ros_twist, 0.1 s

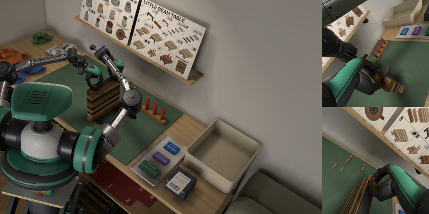R 650 -130 1086, 0 0 -100, 85 -53 0, 20, tips 14 29 125, 24 65 125, 6 64 125, -10 41 57, -21 40 52. L 519 -58 1087, 0 1 -100, -53 85 1, 20, tips 16 -29 124, 23 -65 125, 6 -64 125, -10 -41 57, -21 -41 52. Base. Camera -799 -521 2232, 74 5 -67, 19 -97 14

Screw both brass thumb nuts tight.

right_twist: {linear: {x: 0.000, y: 0.004, z: -0.001}, angular: {x: -0.02, y: 0.00, z: -0.38}}
right_gripper: {position: 0.006}
right_thumb: {thumb_x: -0.018, thumb_y: -0.071, thumb_z: 0.030}
right_index: {index_x: 0.010, index_y: 0.029, index_z: 0.010}
right_middle: {middle_x: 0.000, middle_y: 0.028, middle_z: 0.020}
right_ring: {ring_x: 0.000, ring_y: 0.000, ring_z: 0.000}
right_little: {little_x: -0.004, little_y: -0.001, little_z: 0.012}
left_twist: {linear: {x: -0.002, y: -0.003, z: -0.003}, angular: {x: -0.08, y: -0.01, z: -0.43}}
left_gripper: {position: 0.005}
left_thumb: {thumb_x: 0.010, thumb_y: 0.059, thumb_z: 0.020}
left_index: {index_x: 0.000, index_y: -0.031, index_z: 0.010}
left_middle: {middle_x: 0.002, middle_y: -0.030, middle_z: 0.010}
left_ring: {ring_x: -0.001, ring_y: 0.008, ring_z: 0.018}
left_little: {little_x: -0.001, little_y: 0.008, little_z: 0.025}
cmd_vel: {linear: {x: 0.000, y: 0.000}, angular: {z: 0.00}}
